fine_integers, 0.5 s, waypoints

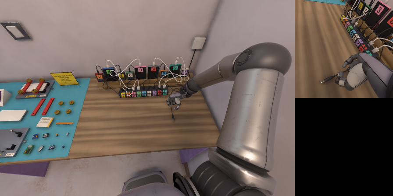R 438 -252 897, -45 21 -87, 85 41 -34, 7, tips 15 25 91, 15 53 92, 6 36 63, -8 34 56. Base. Head -15 53. Camera 122 -21 1485, 58 -15 -80, -26 -97 0
43840,-25202,89664,-14742,-21663,1101,723,1460,2498,9055,1512,5321,9198,558,3640,6265,-822,3390,5591,0,0,0,-2587,9294

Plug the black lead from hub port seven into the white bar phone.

42977,-25436,89049,-3820,-25940,-1046,762,1424,2486,9110,1466,5410,9203,557,3645,6303,-824,3391,5535,-5,-22,-6,-2591,9294
